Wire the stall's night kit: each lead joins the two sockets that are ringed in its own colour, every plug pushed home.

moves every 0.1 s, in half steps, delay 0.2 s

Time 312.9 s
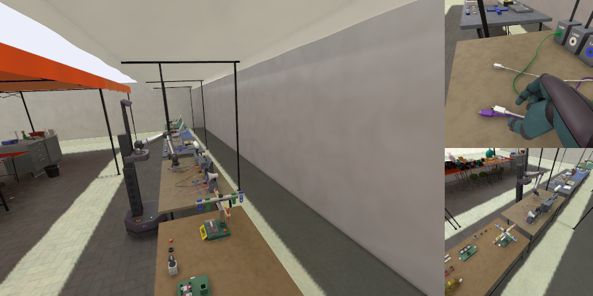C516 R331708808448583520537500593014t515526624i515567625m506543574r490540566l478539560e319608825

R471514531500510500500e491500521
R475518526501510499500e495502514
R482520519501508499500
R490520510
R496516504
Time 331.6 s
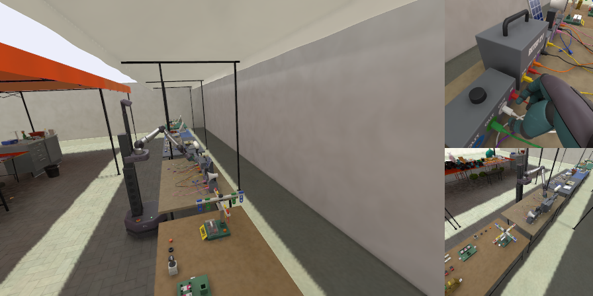C516 R397694816547583529549503413015t515526625i515569626m506543574r490541566l479539559e298592850

R492486506501452501500
R489486509501452501500e505532513
R483488509503454500500
R479490511503454500500
R474492514503454500500
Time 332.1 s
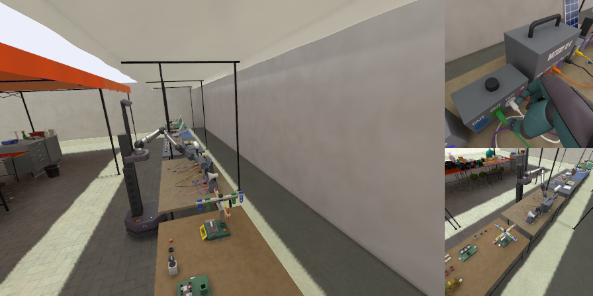C516 R395691818533584544576505435015t515526625i515569626m506544574r490541566l479539559e297598854

R468494514500452500500
R462498517500452500500
R457500520501452499500
R450502521503454500500
R444502524503454500500
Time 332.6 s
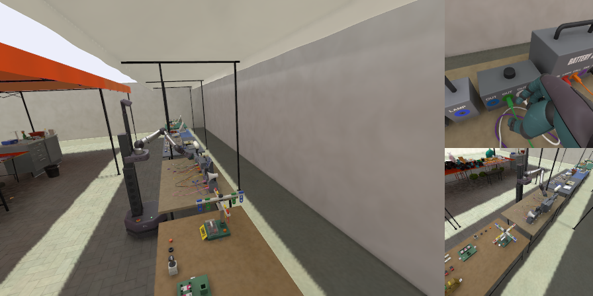C516 R388690822515584553593505464015t515526625i515569626m506544574r490541566l479539559e299600853

R437504526503454500500e506506497
R432508529501454499500
R429510529501454499500
R427510530503452497500
R429510529504452498500
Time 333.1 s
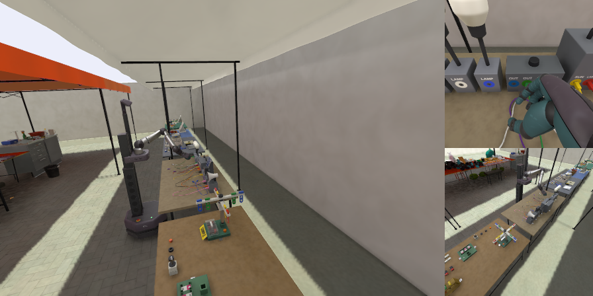C516 R375692828497583556600505498015t515526625i515569626m506544574r490541566l479539559e300600852

R430510528504452498500
R431510526503454500500e503514503
R434510526503454500500e503518506
R434510526503454500500e503520506
R436510525503452500500e502520507
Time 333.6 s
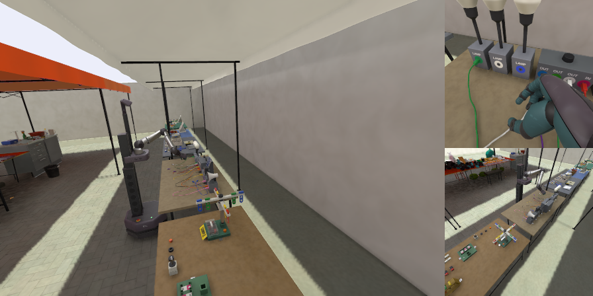C516 R360694834479582553595503532015t515526625i515569626m506544574r490541566l479539559e301602851

R438508524504452501500
R443508523504454501500
R444510521504454501500
R444510521503454500500
R445510520503454500500e495524514
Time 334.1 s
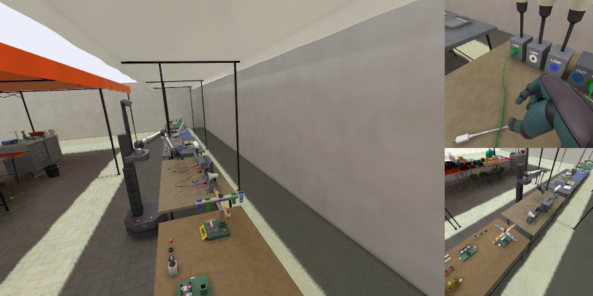C516 R346696840462581544578502562015t515526625i515569626m506544574r490541566l479539559e301605853

R445508520504454501500e493524516
R445512520503454503500e496510507
R445516520503454503500e499498501
R452528518503462500500e501502499
R459540514503472500500e502520504
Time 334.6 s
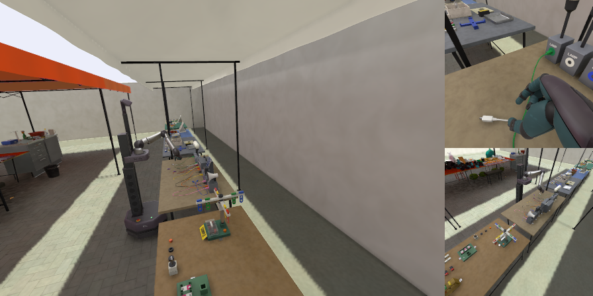C516 R334699844449580531553501585015t515526625i515569626m506544574r490541566l479539559e300609856

R469548509501484501500
R480544506
R490528502500498500500
R496514499
hold
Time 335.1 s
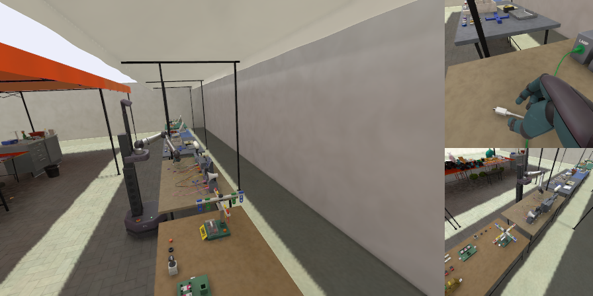C516 R326707847444580523538501593015t515526625i515569626m506544574r490541566l479539559e300612856

hold
hold
R490502505500498500500
R481508512
R472516521501496499500
R468522522501496499500e484516520
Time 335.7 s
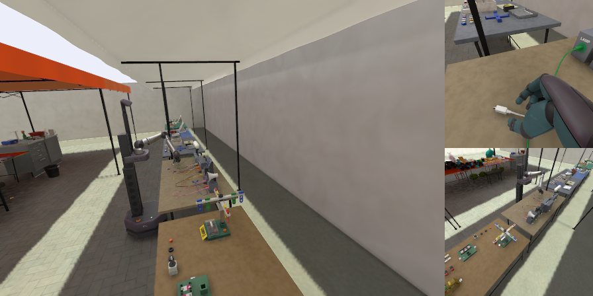C516 R326709847444580523538500593015t515526625i515569626m506544574r490541566l479539559e300613856

R471528519e485518519
R475528515
R485526508500498500500
R489520503
hold
